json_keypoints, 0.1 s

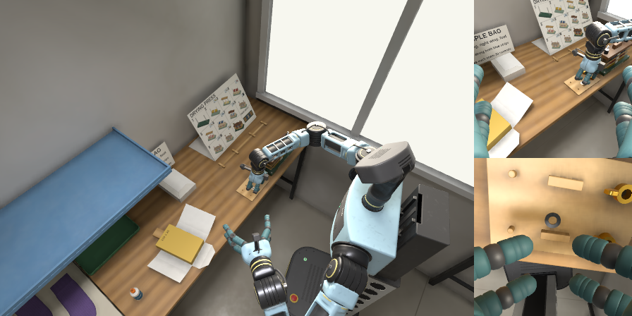R 493 -137 42, 0 0 -100, -7 -100 0, 26, tips 19 -21 109, 19 21 109, -19 21 109, -19 -21 109. L 394 239 403, 58 -75 -32, -79 -61 -1, 112, tips 19 66 131, 19 -66 131, -19 -66 131, -19 66 131. Base. Camera 260 596 1231, 26 -56 -78, -92 -40 -1
{"right": {"points": [493.4, -136.6, 161.8, 495.1, -113.5, 41.7, 491.7, -159.7, 41.8], "thumb": [18.5, -21.4, 108.9], "index": [18.6, 21.2, 108.6], "middle": [-18.6, 20.8, 109.4], "ring": [-18.6, -21.4, 109.5]}, "left": {"points": [324.7, 328.5, 442.2, 341.6, 198.6, 402.6, 446.3, 278.6, 404.1], "thumb": [18.6, 66.1, 131.0], "index": [18.6, -66.1, 131.0], "middle": [-18.6, -66.1, 131.0], "ring": [-18.6, 66.2, 131.0]}, "base": [0.0, 0.0, 0.000]}

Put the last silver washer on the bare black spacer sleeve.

{"right": {"points": [493.4, -136.4, 154.3, 495.2, -113.2, 34.3, 491.7, -159.5, 34.3], "thumb": [18.5, -21.7, 109.0], "index": [18.6, 21.0, 108.5], "middle": [-18.6, 20.7, 109.5], "ring": [-18.6, -21.4, 109.6]}, "left": {"points": [324.7, 328.4, 442.3, 341.6, 198.6, 402.5, 446.3, 278.5, 404.1]}, "base": [-0.1, 0.0, 0.000]}
